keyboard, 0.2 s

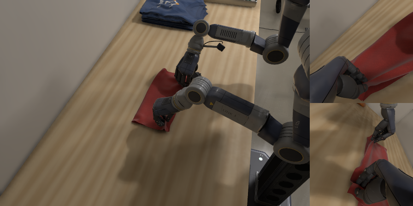R 128 762 764, -1 100 -1, -51 -1 -86, 8, tips 15 35 124, 21 57 125, 4 59 125, -12 58 122, -27 60 109. L 18 744 559, 1 100 0, 94 -1 -35, 0, tips 15 -37 125, 22 -51 126, 3 -51 126, -13 -47 122, -27 -49 110. Base. Camera 778, -2 76 65, 100 3 0

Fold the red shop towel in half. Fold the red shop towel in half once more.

R> a1 s2 x8 thumb 0 2 0 index 0 -4 0 middle 0 -3 0 ring 0 -3 0 little 0 -3 0
